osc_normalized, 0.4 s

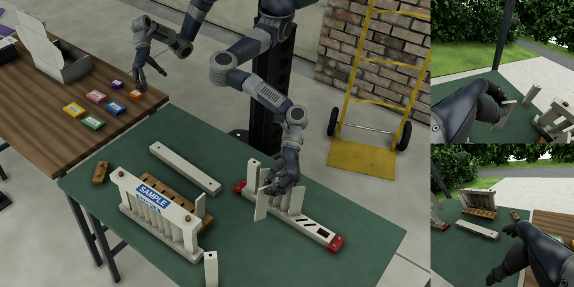R 482 -22 183, -22 60 -77, 94 34 0, 96, tips 15 -12 123, 21 106 124, 4 106 125, -13 107 122, -28 104 102. L 485 660 188, 77 -10 -63, -15 -99 -1, 2, tips 15 -38 124, 24 -55 126, 7 -55 126, -10 -43 56, -22 -42 51. Base. Camera 1039 1205 1109, -41 -60 -69, -82 58 -2

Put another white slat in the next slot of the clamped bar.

[0.001, 0.003, 0.000, 0.000, 0.000, 0.000, -1.00, 0.000, 0.000, 0.000, 0.000, 0.000, 0.000, 0.000, 0.000, 0.000, 0.000, 0.000, 0.000, 0.000, 0.000, 0.000, -0.314, 0.409, -0.046, 0.022, -0.002, -0.280, 1.00, 0.000, 0.000, 0.000, 0.000, 0.000, 0.000, 0.000, 0.000, 0.000, 0.000, 0.000, 0.000, 0.000, 0.000, 0.000, 0.000, 0.000, 0.000]
